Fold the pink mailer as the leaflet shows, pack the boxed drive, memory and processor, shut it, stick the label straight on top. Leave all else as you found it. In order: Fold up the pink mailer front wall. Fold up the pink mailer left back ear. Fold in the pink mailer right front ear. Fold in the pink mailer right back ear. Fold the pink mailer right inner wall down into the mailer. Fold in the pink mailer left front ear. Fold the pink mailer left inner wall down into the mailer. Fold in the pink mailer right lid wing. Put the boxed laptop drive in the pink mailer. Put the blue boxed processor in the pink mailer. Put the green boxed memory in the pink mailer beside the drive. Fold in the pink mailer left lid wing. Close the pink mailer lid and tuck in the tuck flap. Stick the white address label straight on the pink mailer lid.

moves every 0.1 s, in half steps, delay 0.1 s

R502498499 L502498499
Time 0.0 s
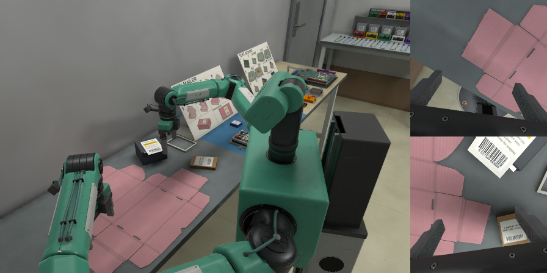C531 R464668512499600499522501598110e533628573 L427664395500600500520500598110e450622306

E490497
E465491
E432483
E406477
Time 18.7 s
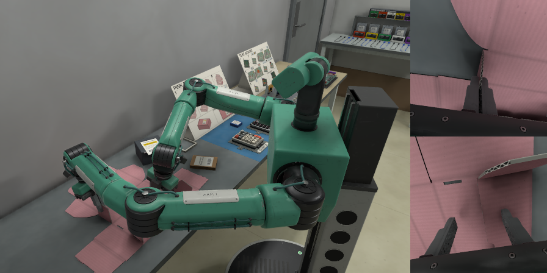C531 R458696463484598511582520446069e491621543 L410691442522597486555499583002e466636385

R504542499 L520486484506502513500
R504542499 L532480476508502512500
L540480473508502509500
L549482476511502509507
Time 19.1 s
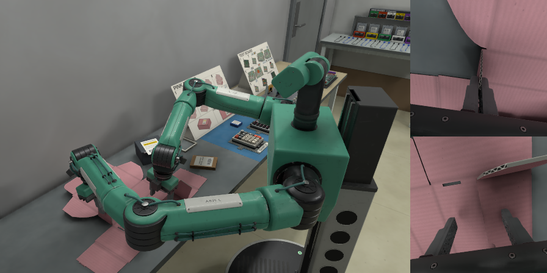C531 R458696462484598510582518446069e491622543 L412690438512599491555502584003e468633374

L555486478511504509500
L558502478512504507507
L558514478512504504500
L554530480511504505500
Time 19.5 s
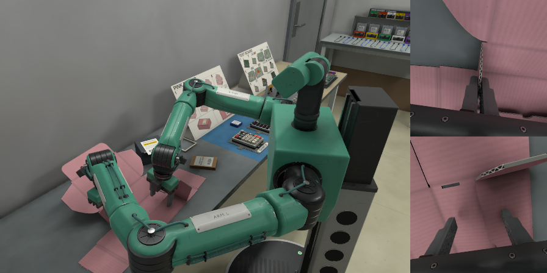C531 R458696461485598509583517446069e491622543 L421687432494600501554503584005e474633355

R501540509506504506500 L550544481512504507500e531522443
L543554485509504503500
L534558489506504498500
L521548498
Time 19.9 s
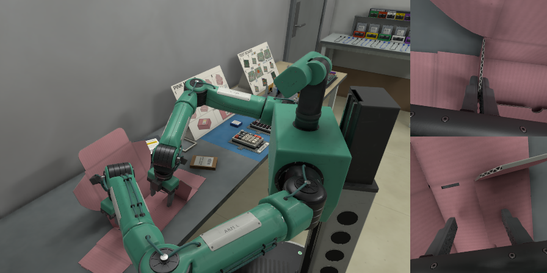C531 R458696461484598509582518446069e491622543 L429691427482598509554502584004e482636342

L511538505
hold
L503526508500504493500
hold
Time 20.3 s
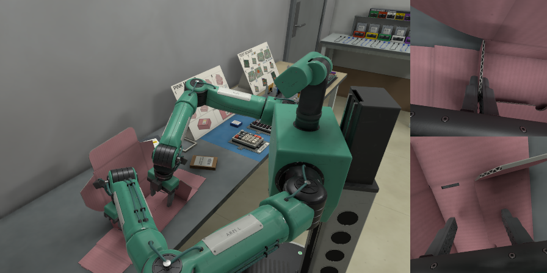C531 R458696461484598509582518446069e491622543 L431694426483598510554501584004e483638339

R502536506 L502524506498504494490
R506512498508494504500 L501512502
R512486489509486506500 L502502499501504494500
R528466484508488509500e504460481 L507506500506506508500
R544452483507496510500 L513512501511504524500
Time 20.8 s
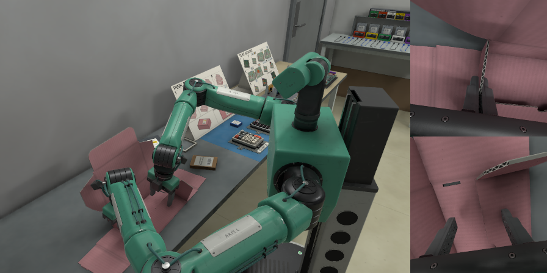C531 R459695461483598510584520450070e491621542 L430694425485598510554499584002e484638338

R556458486502500503500 L513516498516504530500
R565476490497500495500 L512516499515504529500
R576494495 L507518503508502519500
R588508494 L504522502
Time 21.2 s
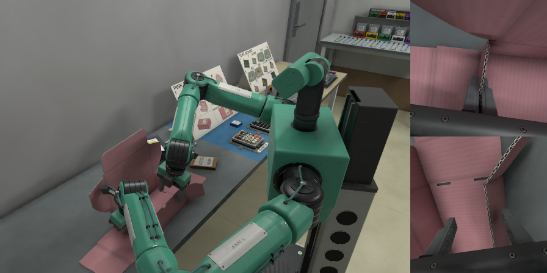C531 R470687457481598511585522452070e492613541 L432696425466592522555501583002e491642330

R593512491 L502530503
R584514496 L502538503e496512505
R541520525 L502540503e496512505
R502528557 Le496510505
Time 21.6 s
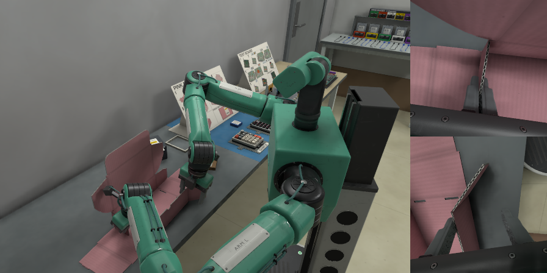C531 R489688455481598511585522452070e492612539 L432697425465591523555501583002e492642329

R489532573
R484528573e517514568
R482522570501498497500e520508566
R474516566501494497500
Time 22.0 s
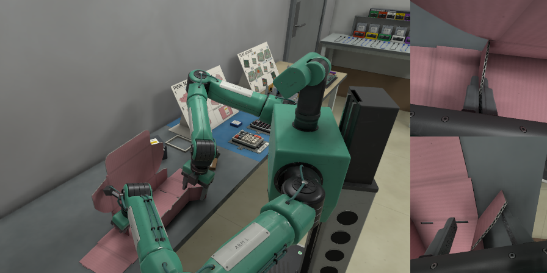C531 R489695469481598510585521452070e495615552 L432697425465591523555501583002e492641329

R460510556503488498500
R444502542503484498500
R434498516502480496500
R430498489504478495500
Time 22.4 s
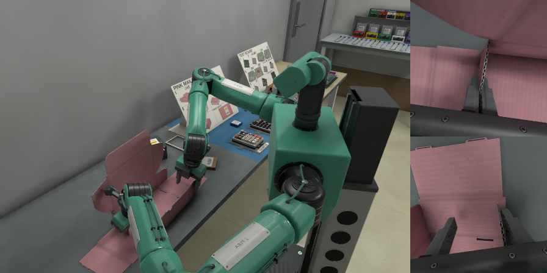C531 R480697481482598510589520459070e499617563 L432697425465591523555501583002e492641329

R435496464503476493500
R445496448499474491500
R462500436497472488500
R476502429495472486500
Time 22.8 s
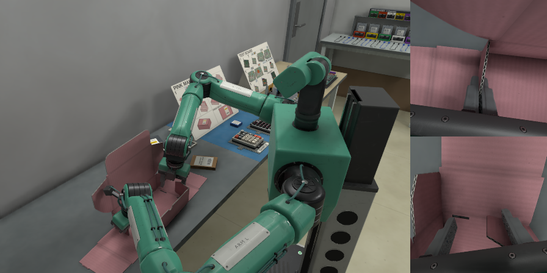C531 R466696475486599508596515477070e496620557 L432697425464591523555501583002e492641329

R495502431494476487500e480512446
R509504438495480489500
R518504452497484492500
R519502468497490495500
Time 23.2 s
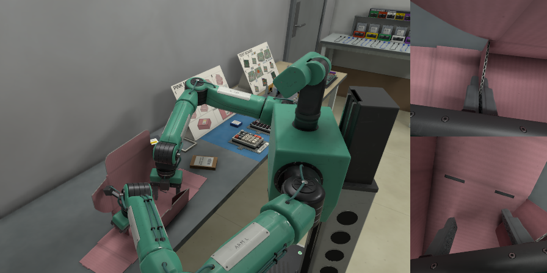C531 R464697461495600503600505495070e491623545 L432697425464591523555501583002e492641329

R515502480496494498500
R509500492498498501500
R494492526507502514500
R484486566516504528500
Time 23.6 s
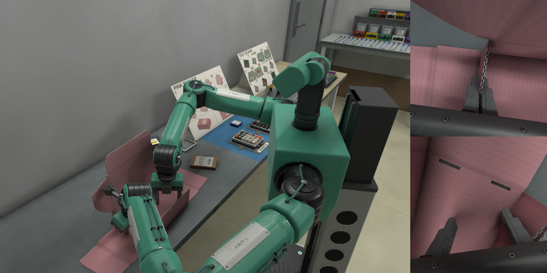C531 R466697457496600502600504502069e491624543 L432697425465591523556501583002e492641329

R498484590518504534500
R523486598518502534500
R538492602513502527500
R540500606511504519500
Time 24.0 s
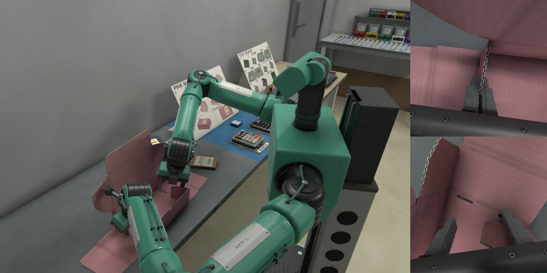C531 R467694474474595515596526503070e495614553 L432697425465591523556501583002e492641329

R541502607508506516500e544480579
R533500603507504514500e548480574
R494500584507502510500e539494561
R455498562e529504546
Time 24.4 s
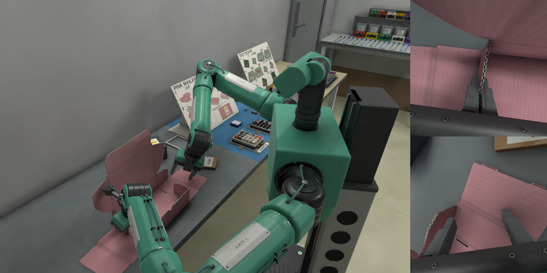C531 R476694497461590521592539502070e505609570 L432697425465591523556501583002e492641329

R460500534503502501500e513502520
hold
R499500498
hold
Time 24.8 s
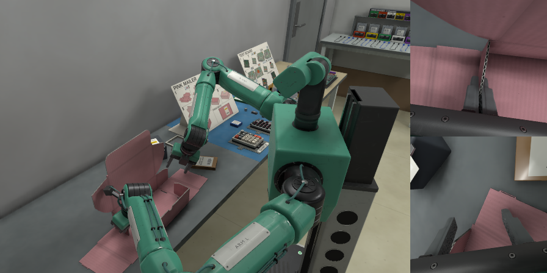C531 R469694506459588523591541502070e509610576 L432697425465591523556501583002e492641329

R497500495
R485502471
R478504450502498499500 L501538502
R504506449510480493500 L500522500497500495500
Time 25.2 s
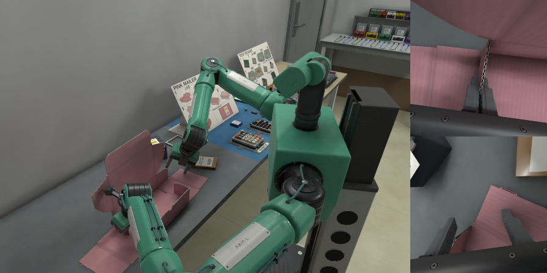C531 R468694503459588524591541502070e507610573 L432697425465591523556501583002e492641329

R528508442513456487500 L498506501493500490500
R525510437518442480500 L499502503
R516510448520438477500
R503498457522440478500 L505506504498504497500
